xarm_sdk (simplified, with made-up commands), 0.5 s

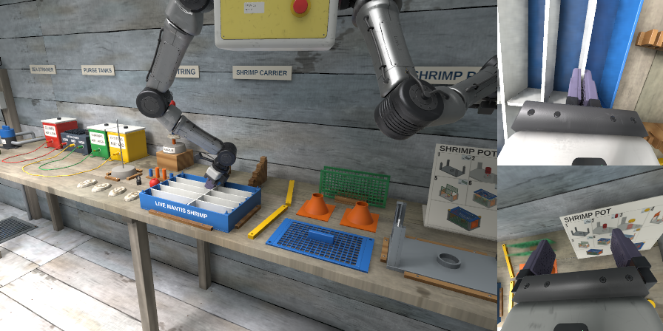R 132 -595 408, 76 -22 -61, -28 -96 -1, 94. L 213 283 56, 13 48 -87, 96 -27 0, 3. Base. Camera -882 -106 532, 93 19 -32, 20 -98 0
right.set_servo_cartesian([132.5, -594.6, 408.2, -179.4, -52.3, -17.0])
right.set_gripper_position(850)
left.set_servo_cartesian([212.8, 282.9, 56.3, 180.0, -29.7, 74.6])
left.set_gripper_position(31)
base.move(0.0, 0.0, 0.0)

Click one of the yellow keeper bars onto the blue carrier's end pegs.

left.set_servo_cartesian([212.9, 282.0, 60.7, 179.9, -29.6, 74.7])
left.set_gripper_position(139)
